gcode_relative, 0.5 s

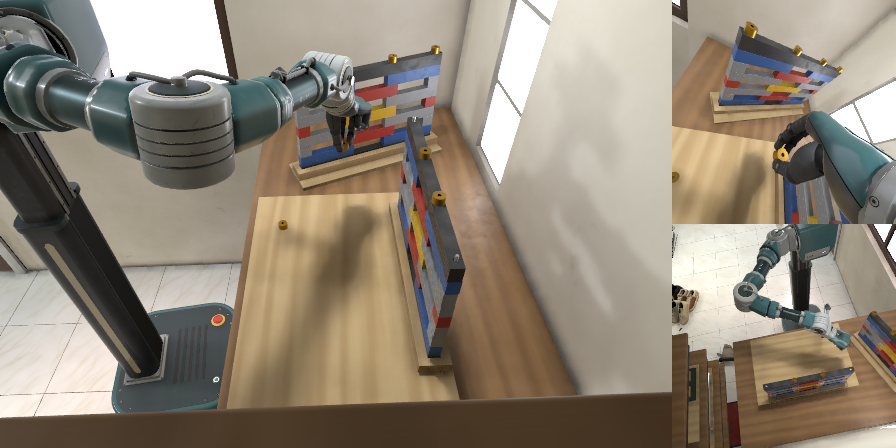R 550 -39 237, 0 0 -100, 52 85 0, 13, tips 15 32 125, 24 58 125, 6 61 126, -10 42 57, -22 41 51. Base. Camera 417 -797 743, 11 71 -70, 99 -17 -2

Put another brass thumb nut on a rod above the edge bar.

G91 G1 X92.2 Y-13.1 Z71.5 A0.0 B-0.1 C10.9 S0.0
M100 (ring) -0.4 1.1 -0.9
